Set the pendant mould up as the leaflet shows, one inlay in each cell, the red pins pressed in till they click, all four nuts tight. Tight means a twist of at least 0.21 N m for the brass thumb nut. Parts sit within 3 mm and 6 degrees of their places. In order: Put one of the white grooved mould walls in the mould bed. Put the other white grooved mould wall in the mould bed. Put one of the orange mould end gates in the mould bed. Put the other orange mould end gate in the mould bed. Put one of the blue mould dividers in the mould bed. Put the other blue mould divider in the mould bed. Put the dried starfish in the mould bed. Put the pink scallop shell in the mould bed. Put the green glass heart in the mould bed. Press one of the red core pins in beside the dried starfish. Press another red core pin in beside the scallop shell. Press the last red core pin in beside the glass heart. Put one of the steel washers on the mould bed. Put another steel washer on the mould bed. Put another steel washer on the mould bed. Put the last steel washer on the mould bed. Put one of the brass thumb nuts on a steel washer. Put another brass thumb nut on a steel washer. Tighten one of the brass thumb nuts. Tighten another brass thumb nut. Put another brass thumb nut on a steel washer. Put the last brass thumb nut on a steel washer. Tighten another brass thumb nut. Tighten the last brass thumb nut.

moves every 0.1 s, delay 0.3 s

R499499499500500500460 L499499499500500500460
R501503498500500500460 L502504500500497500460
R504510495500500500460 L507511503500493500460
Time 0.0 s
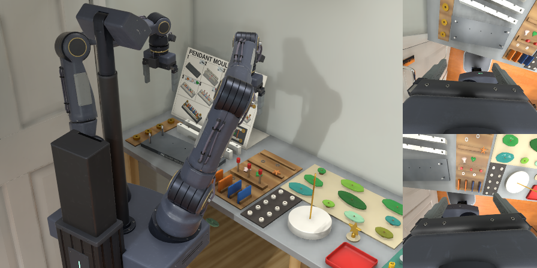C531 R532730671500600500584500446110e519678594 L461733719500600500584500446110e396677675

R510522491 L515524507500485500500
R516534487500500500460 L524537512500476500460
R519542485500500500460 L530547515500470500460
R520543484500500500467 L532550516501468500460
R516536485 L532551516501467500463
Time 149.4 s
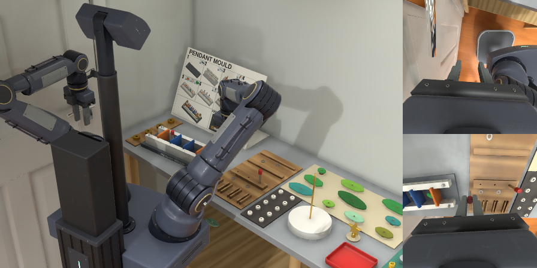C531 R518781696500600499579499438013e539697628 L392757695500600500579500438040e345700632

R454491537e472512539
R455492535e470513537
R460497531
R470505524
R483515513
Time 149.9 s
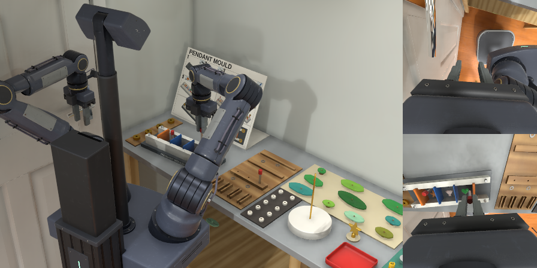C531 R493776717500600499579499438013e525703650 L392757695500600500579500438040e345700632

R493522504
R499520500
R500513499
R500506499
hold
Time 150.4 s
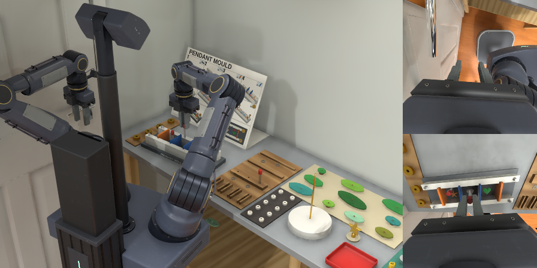C531 R482783726501600500579499438013e518709659 L392757695500600500579500438040e345700632

hold
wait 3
R501499498
hold
hold
hold
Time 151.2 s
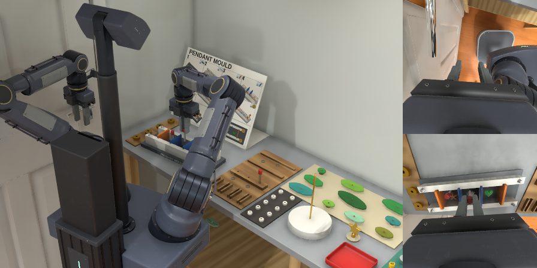C531 R482785726500600500579500438013e519709659 L392757695500600500579500438040e345700632

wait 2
R500501498
R500503498
R501505498
R501505499
R501505499
R500504499
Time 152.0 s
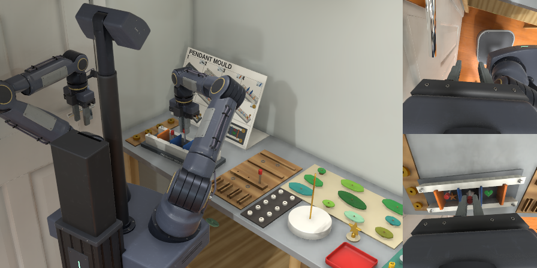C531 R482787726500600500579500438013e519710659 L392757695500600500579500438040e345700632

R500504499
R500505499
R501505498
R501505498
R500505498
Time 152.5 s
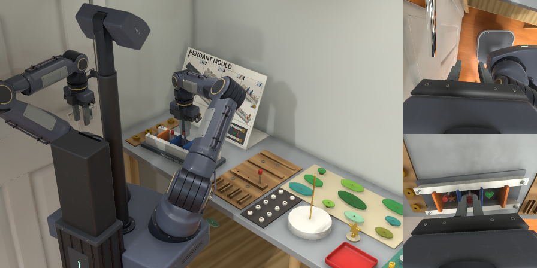C531 R482789726500600500579500438013e519711660 L392757695500600500579500438040e345700632

R500505499
R500504499
R500505499
R500507498
R501508498e504506502
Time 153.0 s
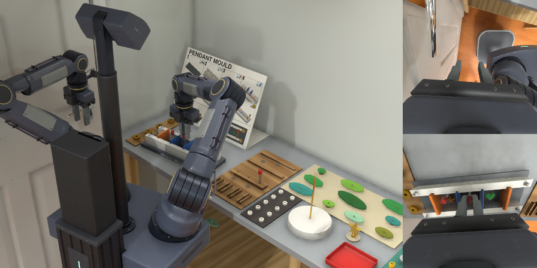C531 R482792726500600500579500438013e519712660 L392757695500600500579500438040e345700632

R501508498
R501509499
R501505499
R501503498
R501501498
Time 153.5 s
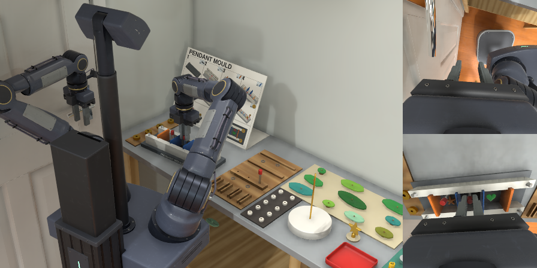C531 R482794726500600500579500438013e520713661 L392757695500600500579500438040e345700632

R501499498
hold
R501498498
hold
hold
R501498498500500500510
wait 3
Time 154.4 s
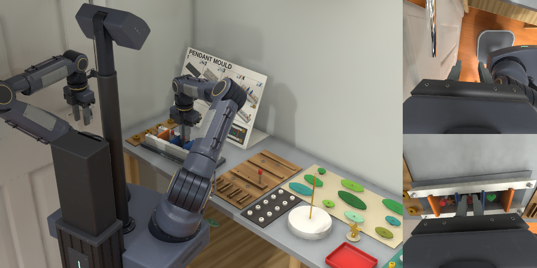C531 R482794726500600500579500438013e520713661 L392757695500600500579500438040e345700632

hold
R500499499
R499497499
R500491499
R500481499
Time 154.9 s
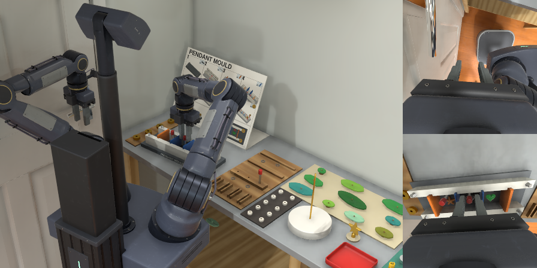C531 R482793726500600500579500438023e520713661 L392757695500600500579500438040e345700632

R500472499
R504468495
R512471489
R524482479500500500503
R536493468e528486469
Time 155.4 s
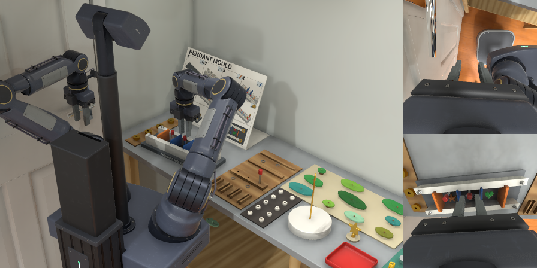C531 R482785726500600500579500438023e519708658 L392757695500600500579500438040e345700632

R545500461e534486462
R548504459e532486458
R547505459e526487457
R548505458e523489455
R549504457
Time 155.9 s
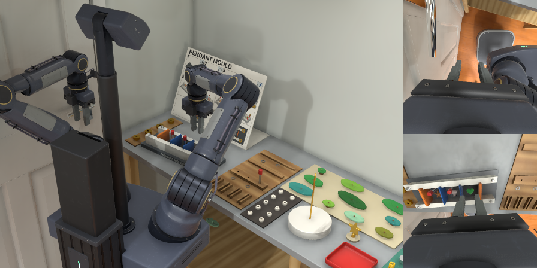C531 R499779711500600500579500438026e533700640 L392757695500600500579500438040e345700632

R548504457
R548505457
R548505458
R547504459e505494460
R545504461
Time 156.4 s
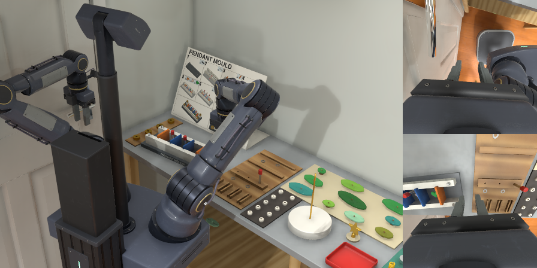C531 R524782690500600500579500438026e542694616 L392757695500600500579500438040e345700632

R538504467
R525502477
R514501487
R506500494
hold
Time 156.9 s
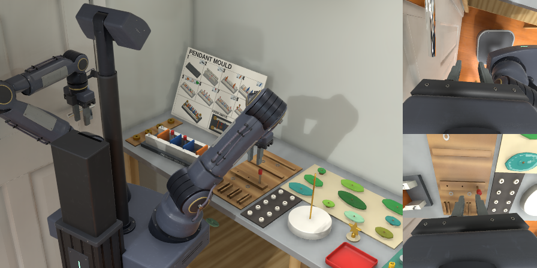C531 R547784670500600500579500438026e542691599 L393757695500600500579500438040e345700632

hold
hold
hold
R500500500500499500500
R499500501
hold
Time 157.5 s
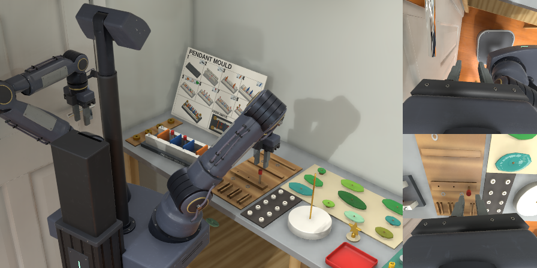C531 R550784668500600500579500438026e542691598 L392757695500600500579500438040e345700632

R499500500
hold
hold
R500503500
R500507500
R500511500
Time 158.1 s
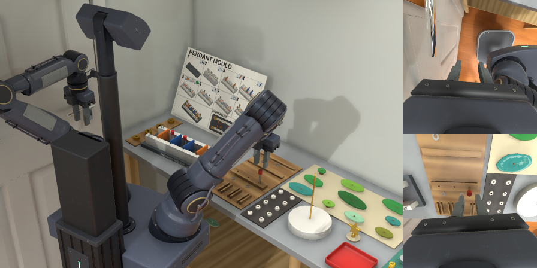C531 R550785668500600500579500439026e543691599 L392757695500600500579500438040e345700632

R499514500
R499514500
R500512500
R500509499
R500506499
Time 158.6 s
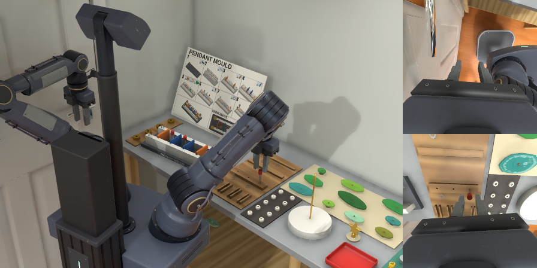C531 R549791669500600500579500439026e545693601 L392757695500600500579500438040e345700632

hold
hold
R500499500500500500474
hold
hold
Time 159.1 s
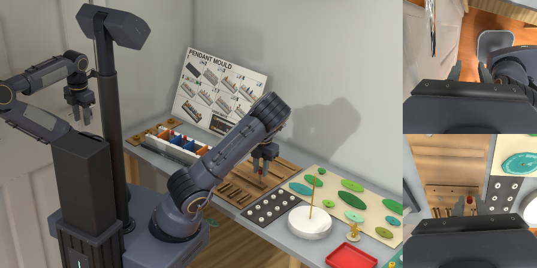C531 R550794669500600500579500439026e546694602 L392757695500600500579500438040e345700632

hold
hold
hold
hold
hold
R497491501
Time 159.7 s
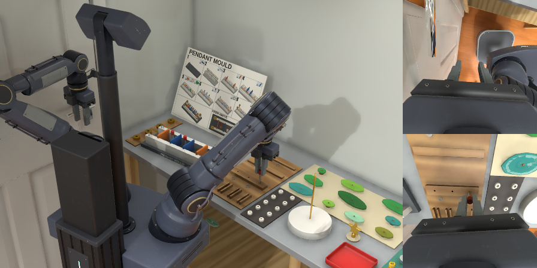C531 R550794669500600500579500439013e546694602 L392757695500600500579500438040e345700632

R493483504
R480480516e496498507
R466483529e499502519
R457486537e498504530
R455487538e496504535
R455487538e494505537
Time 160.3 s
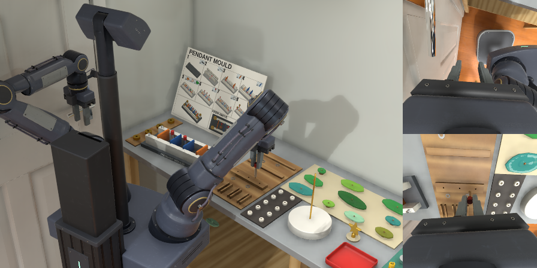C531 R539786678500600500579500439013e544694606 L392757695500600500579500438040e345700632

R454487539e491506539
R454488539e487507540
R454487539e484508541
R454487538e481509541
R456489536e478510539
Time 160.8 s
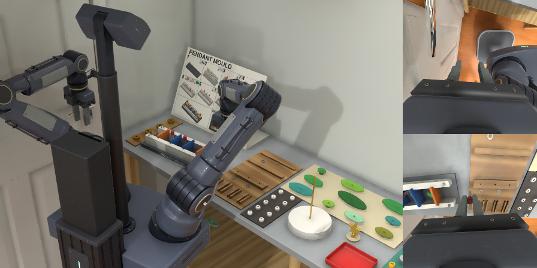C531 R518780696500600500579500439013e540697626 L392757695500600500579500438040e345700632

R462495531e479510534
R470503525e482511528
R482514515e490510520
R493522505e498509511
R499520500e502507506
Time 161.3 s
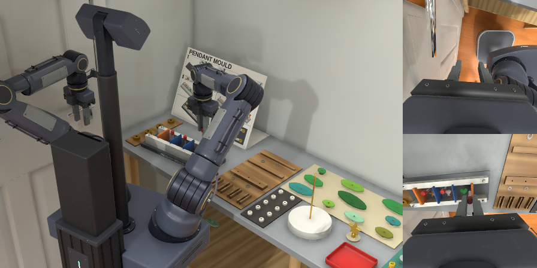C531 R496777715500600499579500439013e529702646 L392757695500600500579500438040e345700632

R500513499
R500505498
R500501498
hold
R501499499
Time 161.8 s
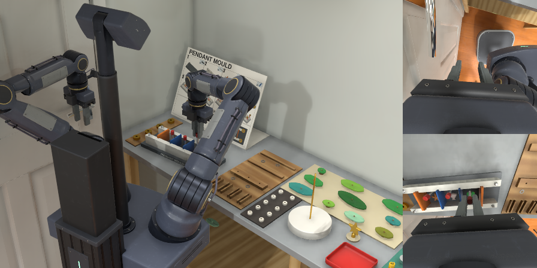C531 R494785716500600500579500439013e529705649 L392757695500600500579500438040e345700632

hold
hold
hold
R501499498
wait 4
R500500499
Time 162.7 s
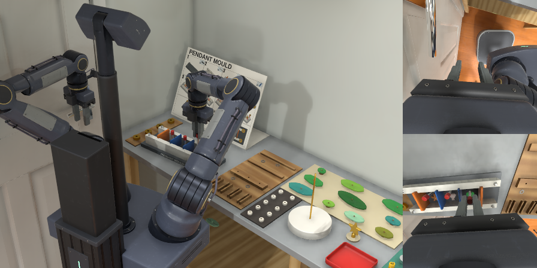C531 R494785716500600500579500439013e529705649 L392757695500600500579500438040e345700632

R500501499
R500503499
R500504498
R500505498
R501505498
R501505499
R500505499
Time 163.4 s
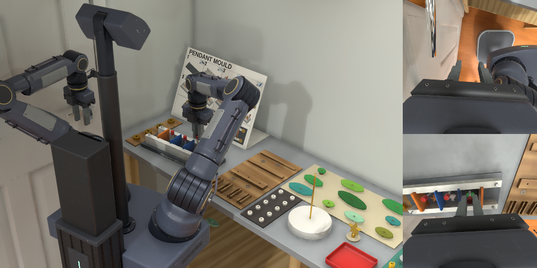C531 R494787716500600500579500439013e529706650 L392757695500600500579500438040e345700632

R500505499
R500505498
R500505498
R500505499
R500505499
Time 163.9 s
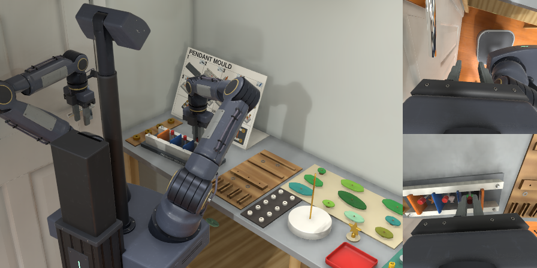C531 R495790716500600500579500439013e529707650 L392757695500600500579500438040e345700632

R500504499
R500506499
R501507499
R501508498
R501509498
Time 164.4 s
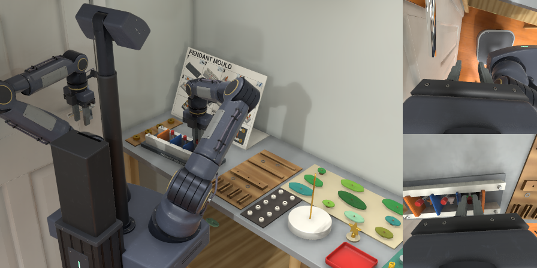C531 R494792716500600500579500439013e529707651 L392757695500600500579500438040e345700632

R501509498
R501505498
R501504498
R501502498
R501500498
R501499498
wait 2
R501499498500501500510
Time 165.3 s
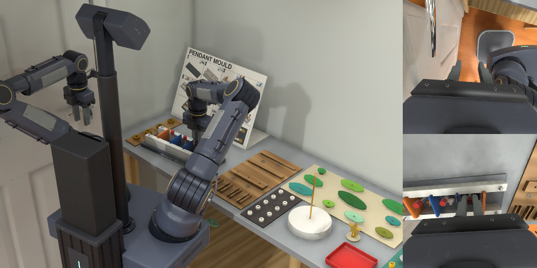C531 R494794716500600500579500439013e529708651 L392757695500600500579500438040e345700632

hold
R501499499500500499500
hold
hold
hold
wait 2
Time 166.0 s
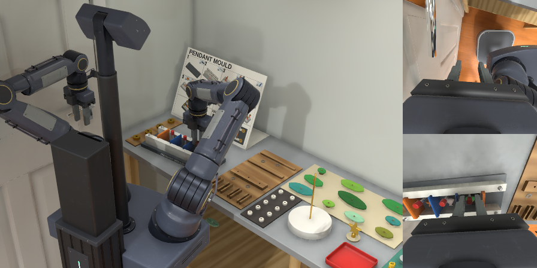C531 R495794716500600500579500439023e529708651 L392757695500600500579500438040e345700632

R500494498
R500488498
R500479499
R500473498e501493493
R503473494
R509478489500500500503
R518493479
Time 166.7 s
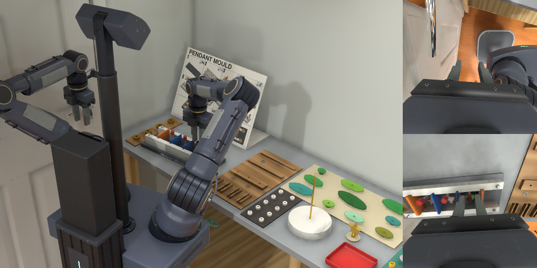C531 R495788716500600500579500438023e529705649 L392757695500600500579500438040e345700632

R526507469
R532517463
R535521460
R535523458e521496466
R535523459e519498467
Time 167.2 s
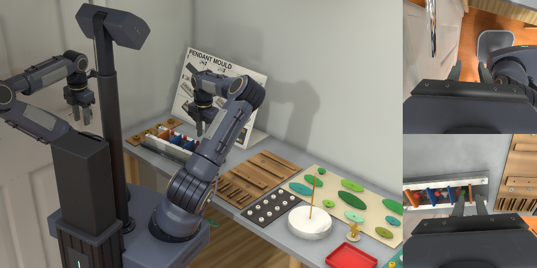C531 R503783706500600500579500439026e535700637 L392757695500600500579500438040e345700632

R533522461e515498470
R531520464
R523515473
R514510483
R506504492
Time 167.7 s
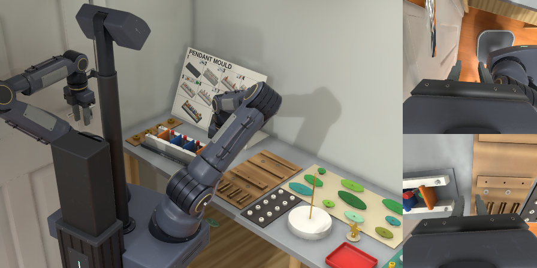C531 R521795686500600500579500439026e544698620 L392757695500600500579500438040e345700632

hold
hold
hold
hold
hold
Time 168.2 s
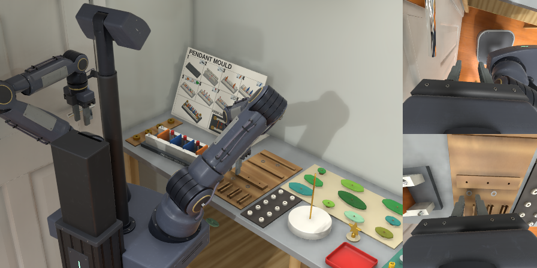C531 R527799680500600500579500439026e545697617 L392757695500600500579500438040e345700632

R499500500
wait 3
R500502499
R500504499
R500509500
R500513500
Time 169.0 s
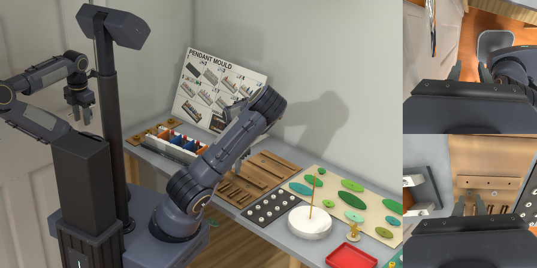C531 R526800680500600500579500439026e545698617 L392757695500600500579500438040e345700632

R500515500
R499513499
R500509499
hold
R500501500
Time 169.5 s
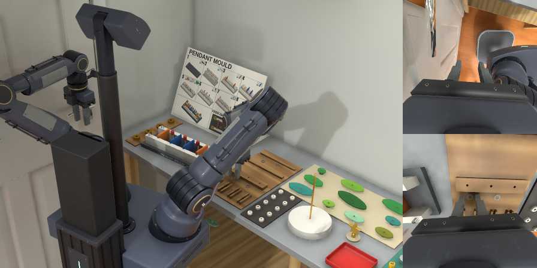C531 R526807680500600500579500439026e547700621 L392757695500600500579500438040e345700632

R500500499500500500474
hold
hold
hold
hold
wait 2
